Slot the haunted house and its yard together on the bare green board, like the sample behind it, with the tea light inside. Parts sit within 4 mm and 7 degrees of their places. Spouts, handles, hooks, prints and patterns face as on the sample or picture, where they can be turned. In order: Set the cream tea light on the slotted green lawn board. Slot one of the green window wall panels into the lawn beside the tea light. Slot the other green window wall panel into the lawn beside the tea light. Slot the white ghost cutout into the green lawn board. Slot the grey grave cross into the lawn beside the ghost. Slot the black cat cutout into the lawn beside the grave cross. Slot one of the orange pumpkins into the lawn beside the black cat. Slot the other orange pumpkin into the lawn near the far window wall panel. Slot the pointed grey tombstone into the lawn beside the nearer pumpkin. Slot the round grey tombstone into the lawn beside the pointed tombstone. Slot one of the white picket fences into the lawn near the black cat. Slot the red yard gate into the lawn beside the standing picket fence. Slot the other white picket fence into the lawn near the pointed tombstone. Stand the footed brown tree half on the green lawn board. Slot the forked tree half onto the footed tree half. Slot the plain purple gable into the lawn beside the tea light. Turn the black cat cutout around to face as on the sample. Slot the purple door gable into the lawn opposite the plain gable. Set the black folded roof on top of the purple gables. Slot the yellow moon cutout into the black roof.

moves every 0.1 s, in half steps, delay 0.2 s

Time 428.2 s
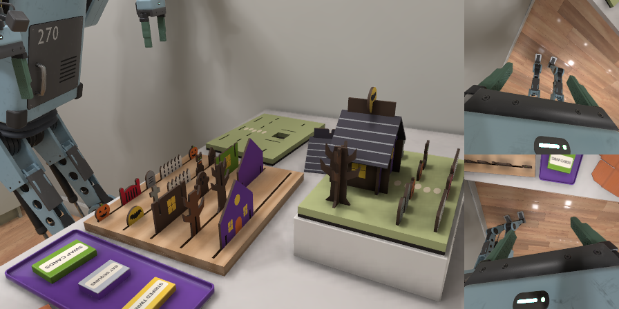C523 R397547421500600500479500402110e320493418 L436546576499600501480501402110e424445637

hold
B503499497
B510495488
B520491475
B530486463
B538481453
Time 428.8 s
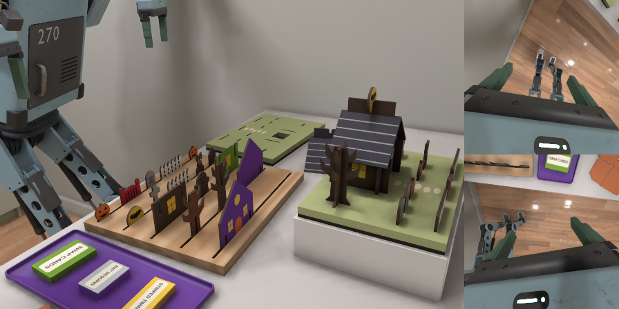C523 R395547418501600500477500403110e319493417 L438546572500600500478500403110e427445635

B545477445
B551474437
B555472432
B557470428
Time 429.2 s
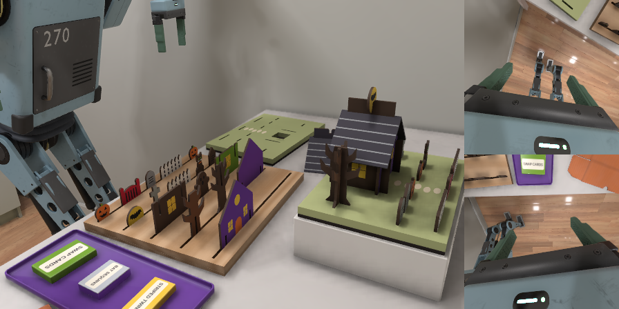C523 R389547400501600500462500407110e313493411 L454546545500600501463501407110e450445611

B557470427
B557470429
B554471432
B550474437
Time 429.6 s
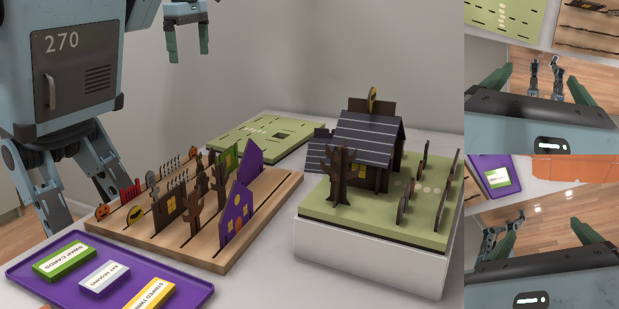C523 R374547375500600500443500418110e303493403 L470546503500600501443501418110e480445569

B544478444
B538481453
B530485463
B520490475
